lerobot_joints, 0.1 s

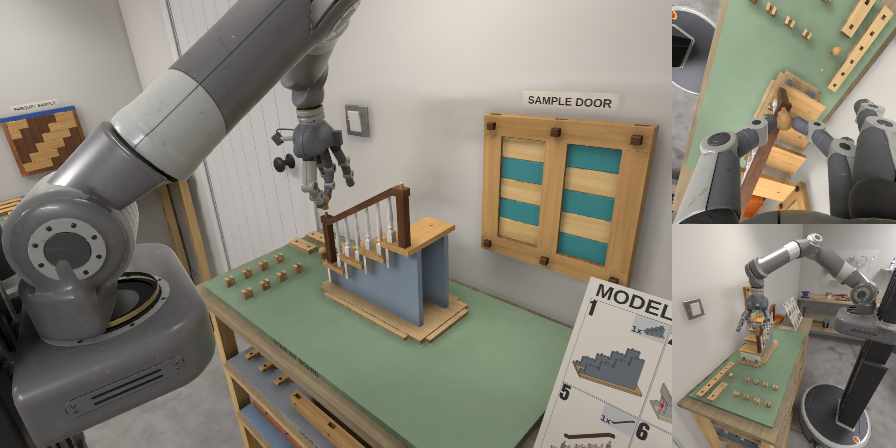R joints 11 53 69 98 146 -78 -121, 536 331 285, 4 3 -100, 80 59 5, 18, tips 0 -21 175, 30 100 175, 0 20 177, -30 95 176. Torso joints 881. Base. Camera 93 -557 647, 43 81 -41, 86 -50 -11
{"j1.pos": 10.9, "j2.pos": 53.4, "j3.pos": 68.5, "j4.pos": 97.8, "j5.pos": 146.3, "j6.pos": -77.8, "j7.pos": -121.1, "grip.pos": 12, "thumb_x.pos": 0.0, "thumb_y.pos": -20.9, "thumb_z.pos": 175.4, "index_x.pos": 30.3, "index_y.pos": 99.5, "index_z.pos": 174.9, "middle_x.pos": 0.0, "middle_y.pos": 20.2, "middle_z.pos": 177.5, "ring_x.pos": -30.3, "ring_y.pos": 95.3, "ring_z.pos": 175.6, "t1.pos": 881.2, "forward.pos": 0.0, "left.pos": 0.0, "turn_left.pos": 0.0}

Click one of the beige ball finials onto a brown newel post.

{"j1.pos": 10.8, "j2.pos": 53.6, "j3.pos": 68.3, "j4.pos": 97.9, "j5.pos": 145.9, "j6.pos": -77.5, "j7.pos": -120.9, "grip.pos": 2, "thumb_x.pos": 0.0, "thumb_y.pos": -5.9, "thumb_z.pos": 169.1, "index_x.pos": 30.3, "index_y.pos": 99.4, "index_z.pos": 174.9, "middle_x.pos": 0.0, "middle_y.pos": -2.9, "middle_z.pos": 167.1, "ring_x.pos": -30.3, "ring_y.pos": 94.9, "ring_z.pos": 175.8, "t1.pos": 881.3, "forward.pos": 0.0, "left.pos": 0.0, "turn_left.pos": 0.0}
